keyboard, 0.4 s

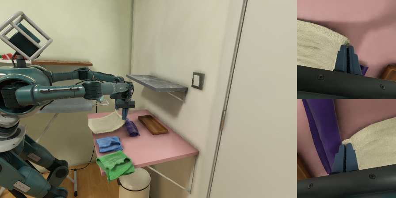R -131 407 1024, -6 100 -4, -91 -7 -41, 2. L -214 406 1219, -6 100 -3, 91 6 40, 3. Base. Camera 490, 2 26 97, 100 -7 0

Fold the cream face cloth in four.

R> a12 r8 s6 i1 l3 x1 L> a9 r8 s3 i1 l3 x2
